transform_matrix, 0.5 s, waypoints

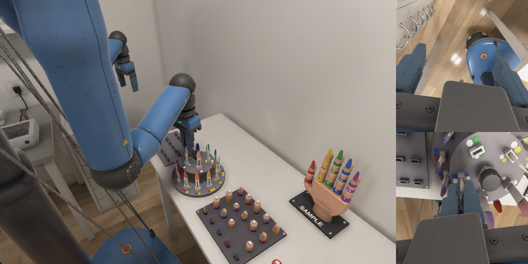R 360 -101 131, 0 0 -100, 3 -100 0, 10. L 444 425 173, 0 0 -100, 9 -100 0, 94. Base. Camera -40 -596 634, 55 60 -58, 71 -70 -5
right matrix: 1.000 0.031 -0.001 0.360 0.031 -1.000 -0.003 -0.101 -0.001 0.003 -1.000 0.131; gripper: 0.010
left matrix: 0.996 0.086 0.000 0.444 0.086 -0.996 0.002 0.425 0.000 -0.002 -1.000 0.173; gripper: 0.094
base: 0.000 0.000 0.000

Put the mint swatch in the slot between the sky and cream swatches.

right matrix: 1.000 0.031 -0.001 0.360 0.031 -1.000 -0.003 -0.098 -0.001 0.003 -1.000 0.182
left matrix: 0.997 0.079 -0.003 0.444 0.079 -0.997 0.001 0.425 -0.003 -0.002 -1.000 0.173
